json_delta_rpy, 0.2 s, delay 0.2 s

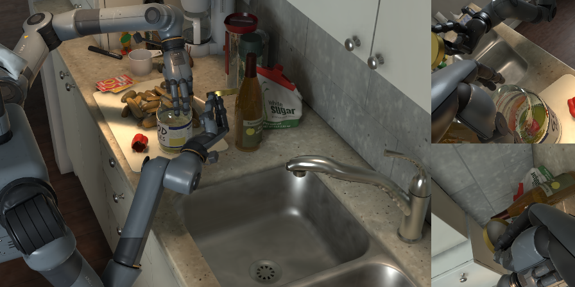R 567 1 1183, 24 62 75, 81 30 -51, 0, tips 17 39 123, 24 52 125, 6 53 124, -14 43 56. L 536 188 1077, 0 0 -100, 8 100 0, 96, tips 17 10 123, 29 -104 124, 6 -104 125, -13 -40 67. Camera -5 -1255 2075, 33 73 -60, 91 -41 1

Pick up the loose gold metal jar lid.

{"right": {"grip": 0.01}, "left": {"position": {"x": 9.3, "y": -12.6, "z": 27.9}, "rotation": {"roll": -4.8, "pitch": 3.2, "yaw": 5.5}}}
